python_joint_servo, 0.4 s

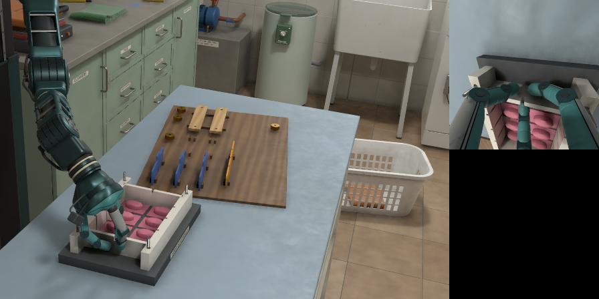R joints 56 56 36 38 -54 145, 520 -479 55, 27 11 -96, -85 48 -19, 18, tips 0 -18 152, 14 8 152, -16 9 152. Torso joints 673. Base. Camera 984 -1466 800, -22 87 -44, 96 28 8
arm.servo_j([0.977, 0.981, 0.631, 0.665, -0.941, 2.532])
arm.gripper.move(0.018)
arm.move_thumb(0.000, -0.018, 0.152)
arm.move_index(0.014, 0.008, 0.152)
arm.move_middle(-0.016, 0.009, 0.152)
torso.move(0.673)
base.move(0.000, 0.000, 0.000)

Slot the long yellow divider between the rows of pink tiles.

arm.servo_j([0.976, 0.974, 0.660, 0.656, -0.957, 2.549])
arm.gripper.move(0.024)
arm.move_thumb(0.000, -0.020, 0.152)
arm.move_index(0.017, 0.010, 0.153)
arm.move_middle(-0.017, 0.010, 0.152)
